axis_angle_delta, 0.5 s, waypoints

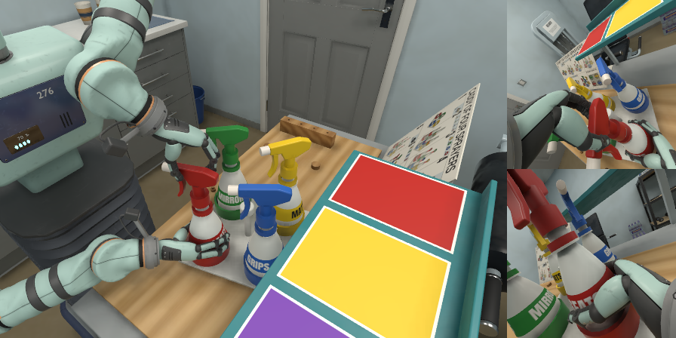R 473 92 73, 1 97 -24, 100 -1 0, 65, tips 15 2 104, 21 80 105, 6 80 105. L 470 80 251, -1 0 -100, -61 -79 0, 39, tips 14 -13 105, 20 -66 105, 6 -64 106. Base. Camera 792 -189 607, -44 61 -66, 82 57 -2

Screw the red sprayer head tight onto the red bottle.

right position: 0.0 0.1 -0.9; rotation: -0.87 0.49 -0.01 0.3; gripper: 5.1; thumb: 0.0 3.4 -0.4; index: -0.2 -1.7 0.1; middle: -0.1 -1.7 -0.2
left position: 0.4 0.1 -0.1; rotation: -0.01 0.00 -1.00 60.8; gripper: 0.3; thumb: 0.1 -3.1 -0.9; index: -0.2 2.1 -0.5; middle: -0.1 1.5 -0.5
base: 0.0 0.0 0.0
